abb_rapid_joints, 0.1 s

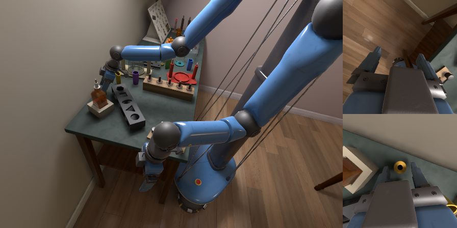R joints 9 27 57 7 -60 -17, 676 -283 812, 42 4 -91, 11 -99 0, 56. L joints 10 4 101 2 -91 -10, 511 281 865, 26 0 -97, 0 -100 0, 94. Torso joints 728. Base. Camera 552 532 1439, -26 -65 -71, -97 21 15
T_ROB_R: MoveAbsJ [8.7,26.7,57.4,6.9,-59.9,-17.1], vmax, fine, tool0;
T_ROB_R: g_MoveTo 55.8;
T_ROB_L: MoveAbsJ [9.9,4.1,101.3,2.4,-90.5,-9.6], vmax, fine, tool0;
T_ROB_L: g_MoveTo 94.0;
Set_torso [727.6];
Set_base [0.0,0.0,0.0];

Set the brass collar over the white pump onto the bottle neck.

T_ROB_R: MoveAbsJ [8.5,29.0,50.2,7.5,-55.1,-17.7], vmax, fine, tool0;
T_ROB_L: MoveAbsJ [9.8,4.1,101.2,2.4,-90.5,-9.6], vmax, fine, tool0;
Set_base [0.0,0.1,0.0];
